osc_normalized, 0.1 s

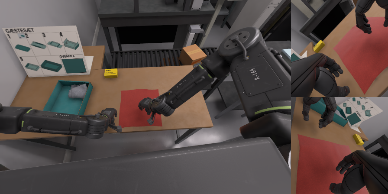R 380 -37 856, -2 -1 -100, 75 66 -2, 30, tips 12 18 104, 17 60 105, 4 61 105, -10 61 102, -23 63 92. L 348 130 865, -4 1 -100, -99 15 4, 31, tips 13 -18 104, 17 -61 106, 3 -61 106, -10 -61 102, -24 -63 92. Base. Head -7 60. Camera 120 -7 1471, 49 -6 -87, -12 -99 0

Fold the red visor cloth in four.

[-0.031, -0.047, -0.006, -0.006, -0.013, -0.096, 0.25, 0.000, 0.000, 0.000, 0.000, 0.000, 0.000, 0.000, 0.000, 0.000, 0.000, 0.000, 0.000, 0.000, 0.000, 0.000, 0.000, -0.020, -0.020, 0.000, 0.000, 0.000, 0.23, 0.000, 0.000, 0.000, 0.000, 0.000, 0.000, 0.000, 0.000, 0.000, 0.000, 0.000, 0.000, 0.000, 0.000, 0.000, 0.000, 0.000, 0.000, 0.000, 0.000]
